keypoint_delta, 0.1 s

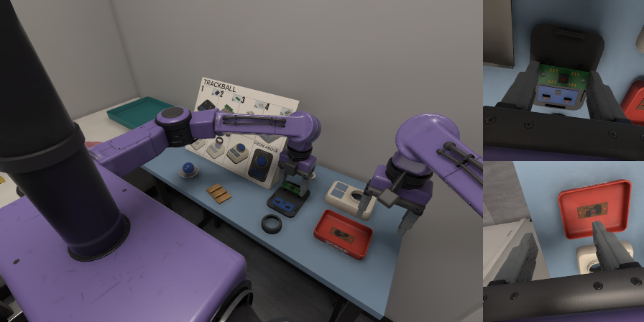R 301 417 322, 0 100 0, -81 0 59, 72. L 151 501 518, -1 100 0, 79 0 -62, 61. Base. Camera 1348, -1 61 79, 100 2 0

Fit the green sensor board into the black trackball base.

R500500500 L502505504497501502504501496 B500500500
